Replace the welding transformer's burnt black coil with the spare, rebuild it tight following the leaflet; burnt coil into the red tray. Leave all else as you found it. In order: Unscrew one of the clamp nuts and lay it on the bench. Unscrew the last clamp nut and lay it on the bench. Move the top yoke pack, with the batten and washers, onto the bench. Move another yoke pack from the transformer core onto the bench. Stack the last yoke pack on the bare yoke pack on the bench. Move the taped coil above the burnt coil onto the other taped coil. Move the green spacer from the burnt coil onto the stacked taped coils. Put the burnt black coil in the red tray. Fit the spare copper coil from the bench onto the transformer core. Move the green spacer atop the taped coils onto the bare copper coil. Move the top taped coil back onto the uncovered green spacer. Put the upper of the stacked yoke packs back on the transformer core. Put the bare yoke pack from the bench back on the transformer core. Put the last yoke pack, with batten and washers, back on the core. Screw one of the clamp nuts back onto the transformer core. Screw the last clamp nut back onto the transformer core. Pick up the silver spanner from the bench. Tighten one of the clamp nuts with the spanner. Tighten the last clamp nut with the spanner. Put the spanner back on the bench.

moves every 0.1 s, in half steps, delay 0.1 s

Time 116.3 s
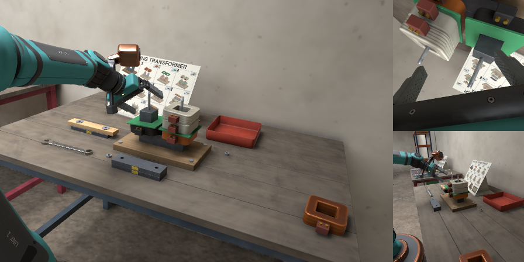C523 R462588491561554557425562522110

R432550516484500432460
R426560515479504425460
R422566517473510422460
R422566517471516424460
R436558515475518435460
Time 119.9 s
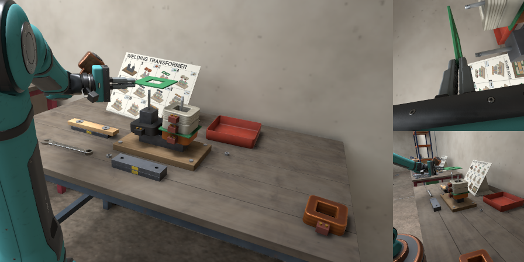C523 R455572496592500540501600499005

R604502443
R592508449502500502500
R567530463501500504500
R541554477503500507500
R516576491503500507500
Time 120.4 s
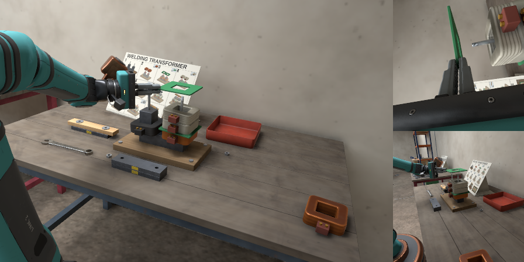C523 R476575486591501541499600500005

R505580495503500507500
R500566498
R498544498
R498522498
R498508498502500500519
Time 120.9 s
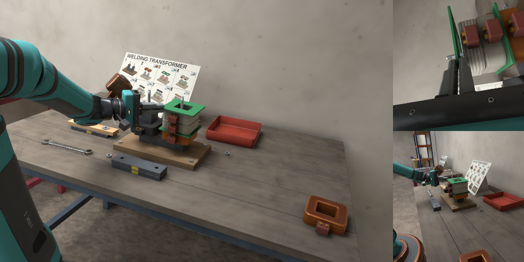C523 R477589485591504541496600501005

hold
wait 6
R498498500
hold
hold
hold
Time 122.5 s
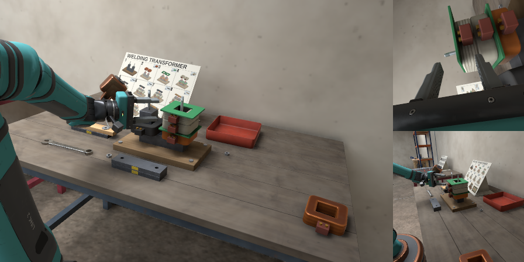C523 R471589483591506541493600503063

R474452499522490557539
R484446511528490574500
R482450521528492582500
R474460534525496586500
R466474545523500585500
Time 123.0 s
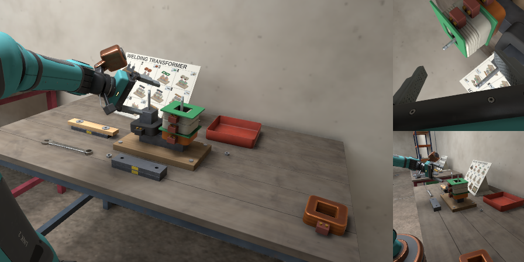C523 R465579485574543551441579519110

R460496552519506587500
R460518554515510586500
R466542545509514585500
R473560536506516580500
R491574539501514563500
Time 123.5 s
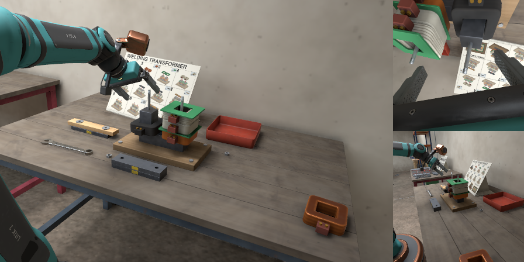C523 R457584496539576553408524532110

R509578552500510545500
R521578563498504524500
R526572559500502510500
R517558540
R509544518
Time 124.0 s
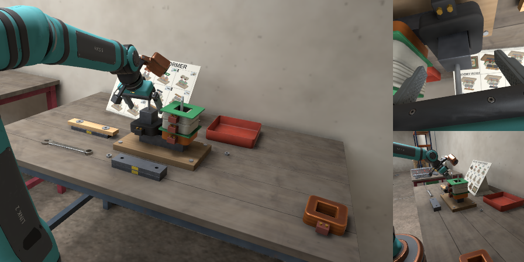C523 R461601508524583551407505537110

R502524502
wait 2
R500498498
hold
R500500498
R500508498
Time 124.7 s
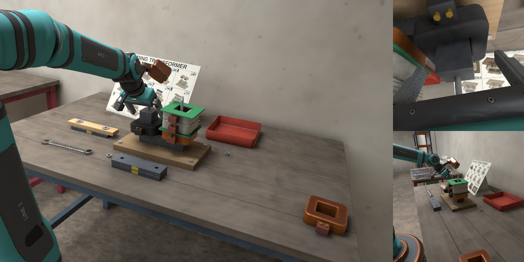C523 R462605509525582551407505536110

R500518498
R500526498
R500530498
R501532496
R502532498
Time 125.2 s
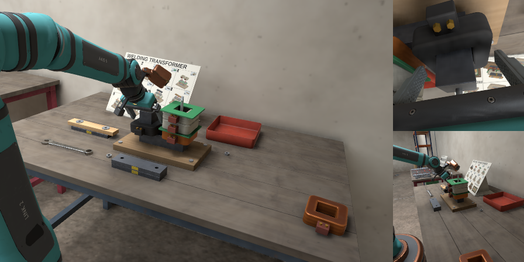C523 R462610509525582551407505536110

R502530498
R502526498
R501516496
hold
R498498498
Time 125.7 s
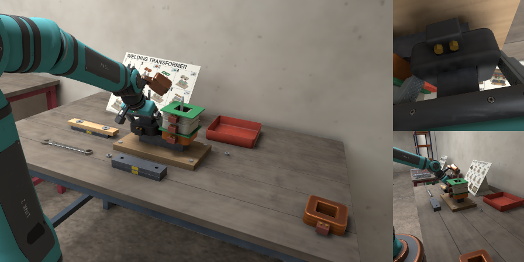C523 R462616509525582551407505536110

hold
R498496500500500500460
R500498498500500500460
R500498498500500500460
R498498500500500500490
R498498500500500500490
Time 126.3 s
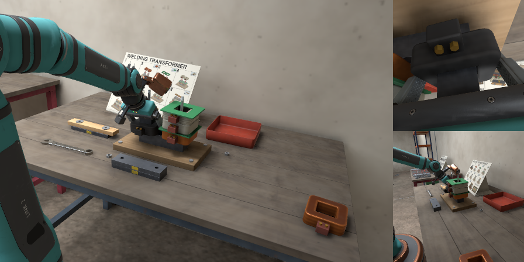C523 R462616509525582551407505537104

R498498500500500500490
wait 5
R498484498501500504500
R498466498504500511500
R498434498
R500406498
R499382496
R499380496
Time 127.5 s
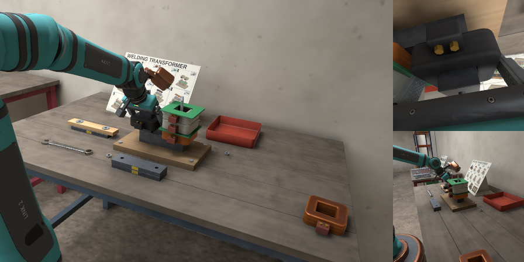C523 R462608509520583552407500537104

R498380498
R500384498
R500384498
R504388499
R515402505
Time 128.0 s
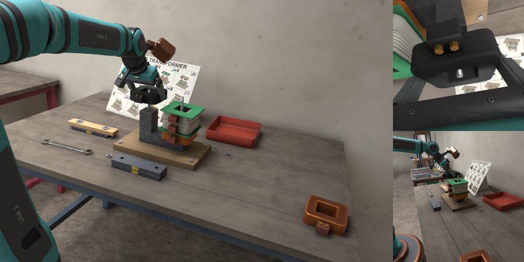C523 R462584508520583552407500537104

R536422515502504500500
R566452530502506500500
R590476540502510500500
R607496547500510498500
R613506549500512498500
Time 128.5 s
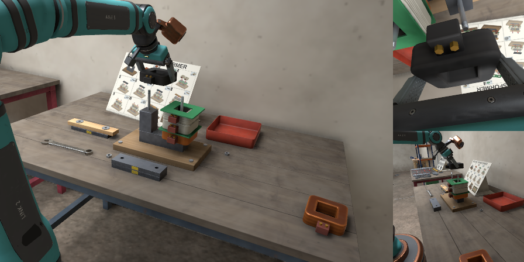C523 R472570513521583551408499539104

R615514549500510498500
R613520549502512498500
R611528548502510498500
R609534548502512498500
R608542545500512498500
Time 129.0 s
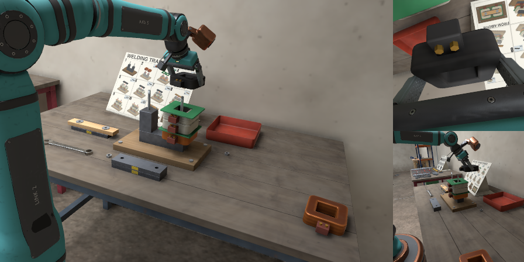C523 R498575525526583549412500547104

R604548545500512498500
R600554542500510498500
R598558542502510498500
R594562541502510498500
R594564541502512498500
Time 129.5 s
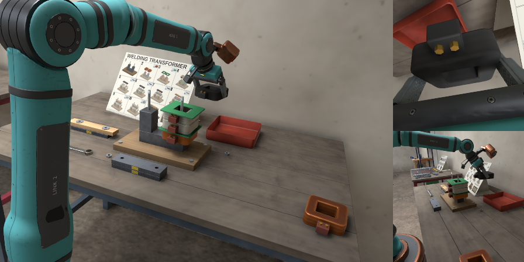C523 R521588536530583547416500554104

R592564541502512498500
R592564541502510498500
R589562538502510498500
R581556537502510498500
R562542527
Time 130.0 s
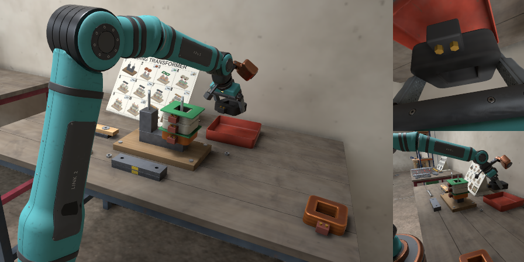C523 R543605546534583545421500561104

R542526518500504498500
R519508507500502498500
R504496501
hold
hold
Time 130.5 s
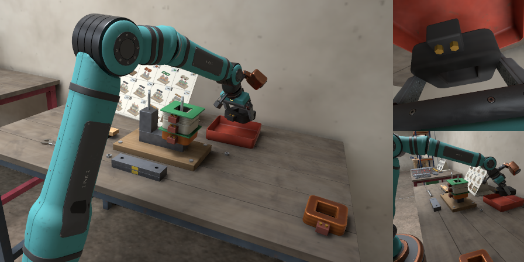C523 R553613550536583543423500564104

hold
R500492486502504498500
R503498474502506498500
R504516466502508498500
R503534470500506500500
R502552480500504500500
